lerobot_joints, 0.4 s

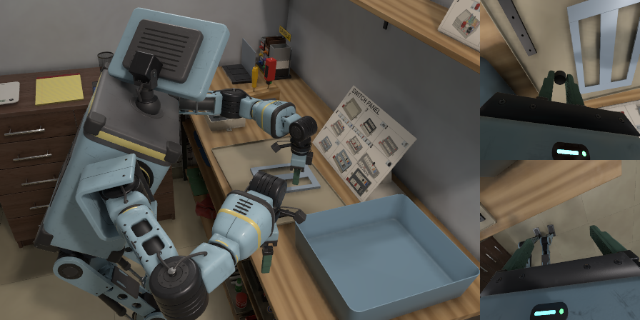R joints 132 72 -92 124 -79 97 -127, 401 -335 193, 0 0 -100, 0 -100 0, 110. L joints 110 12 -79 67 79 -96 -146, 601 60 104, 1 0 -100, 34 94 0, 22. Torso joints 395. Base. Camera 216 -1066 1027, 13 80 -59, 99 -13 4
{"right_j1.pos": 132.0, "right_j2.pos": 72.0, "right_j3.pos": -91.8, "right_j4.pos": 124.1, "right_j5.pos": -79.5, "right_j6.pos": 97.1, "right_j7.pos": -127.2, "right_grip.pos": 100, "left_j1.pos": 109.8, "left_j2.pos": 11.7, "left_j3.pos": -78.6, "left_j4.pos": 67.2, "left_j5.pos": 78.6, "left_j6.pos": -95.7, "left_j7.pos": -146.1, "left_grip.pos": 20, "t1.pos": 395.1, "forward.pos": 0.0, "left.pos": 0.0, "turn_left.pos": 0.0}

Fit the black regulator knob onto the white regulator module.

{"right_j1.pos": 132.0, "right_j2.pos": 72.0, "right_j3.pos": -91.8, "right_j4.pos": 124.1, "right_j5.pos": -79.4, "right_j6.pos": 97.2, "right_j7.pos": -127.2, "right_grip.pos": 100, "left_j1.pos": 108.9, "left_j2.pos": 28.8, "left_j3.pos": -76.2, "left_j4.pos": 78.0, "left_j5.pos": 80.5, "left_j6.pos": -97.6, "left_j7.pos": -134.7, "left_grip.pos": 0, "t1.pos": 394.6, "forward.pos": 0.0, "left.pos": 0.0, "turn_left.pos": 0.0}
